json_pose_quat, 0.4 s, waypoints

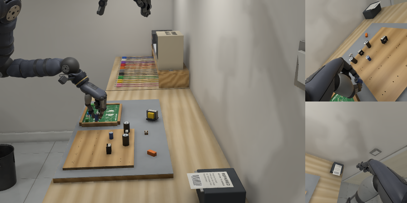R 592 11 528, 0 0 -100, 100 0 0, 96, tips 15 -12 123, 21 106 124, 4 106 125, -13 107 122, -28 104 102. L 329 358 93, 0 0 -100, -100 -4 0, 4, tips 15 -32 124, 16 -59 125, 6 -44 69, -10 -40 61, -21 -40 55. Camera 878 -752 585, -26 91 -34, 96 27 -2
{"right": {"position": [0.592, 0.011, 0.528], "rotation": [0.001, -0.707, -0.707, 0.000], "gripper": 0.096, "thumb": [0.015, -0.012, 0.123], "index": [0.021, 0.106, 0.124], "middle": [0.004, 0.106, 0.125], "ring": [-0.013, 0.107, 0.122], "little": [-0.028, 0.104, 0.102]}, "left": {"position": [0.329, 0.358, 0.093], "rotation": [0.001, 0.722, -0.692, -0.001], "gripper": 0.004, "thumb": [0.015, -0.032, 0.124], "index": [0.016, -0.059, 0.125], "middle": [0.006, -0.044, 0.069], "ring": [-0.010, -0.040, 0.061], "little": [-0.021, -0.040, 0.055]}}

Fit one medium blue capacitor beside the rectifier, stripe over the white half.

{"right": {"position": [0.591, 0.012, 0.528], "rotation": [0.000, -0.707, -0.707, 0.000]}, "left": {"position": [0.290, 0.450, 0.097], "rotation": [0.002, 0.725, -0.689, 0.000], "gripper": 0.000, "thumb": [0.015, -0.038, 0.122], "index": [0.017, -0.053, 0.124], "middle": [0.006, -0.045, 0.067], "ring": [-0.011, -0.042, 0.059], "little": [-0.021, -0.040, 0.054]}}
